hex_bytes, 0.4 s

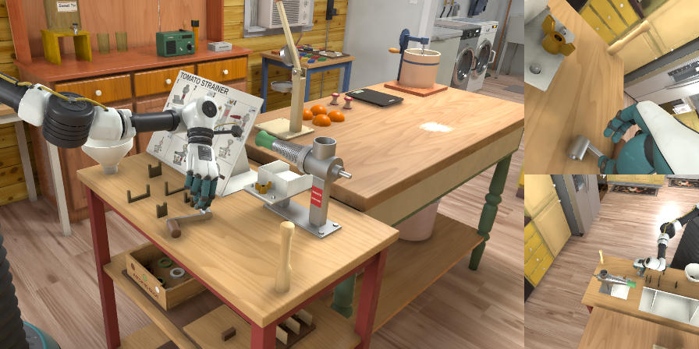R -132 561 1003, -25 96 -11, 39 0 -92, 26, tips 15 27 124, 23 67 126, 6 67 125, -10 40 66, -21 39 60. Base. Camera 620, 2 43 90, 100 -4 0

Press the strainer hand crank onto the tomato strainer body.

8207FB902800800800BB7800800800800800800800800800800800800800800800800800800
